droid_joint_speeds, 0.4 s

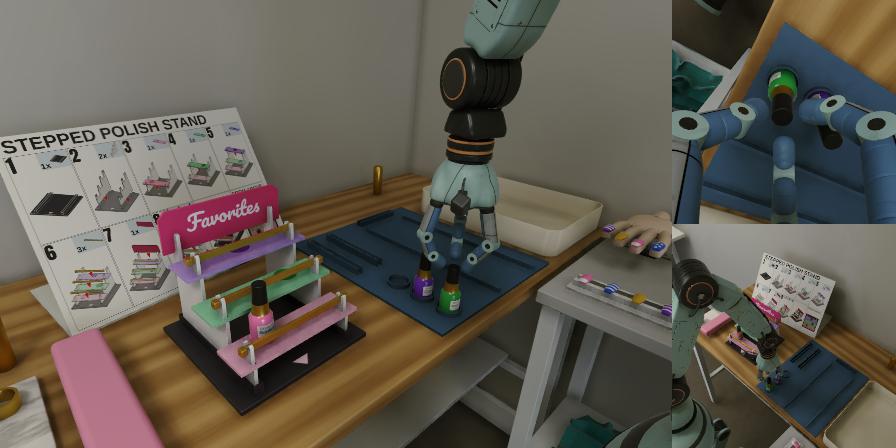R joints 11 11 132 4 28 -23, 318 -64 101, 0 0 -100, 99 14 0, 27, tips 0 -22 147, 19 11 146, -19 11 146. Torso joints 222. Base. Camera -47 385 393, 77 -50 -40, -54 -84 1

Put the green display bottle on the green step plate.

[0.02, 0.11, 0.01, 0.03, -0.12, -0.04, 0.81, 0.000, 0.000, 0.000, 0.000, 0.000, 0.000, 0.000, 0.000, 0.000, 0.000, 0.000, 0.000, 0.000]
